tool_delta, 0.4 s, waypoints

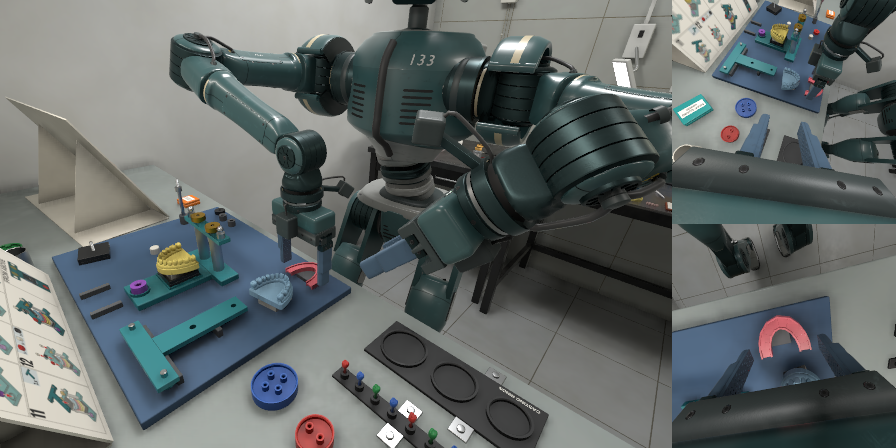R -48 351 513, 0 100 0, 72 0 -69, 90. L 61 207 326, -57 71 42, 60 0 80, 41. Base. Camera 1249, 1 46 89, 100 -3 0

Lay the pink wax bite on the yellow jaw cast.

R501500512 B500500500
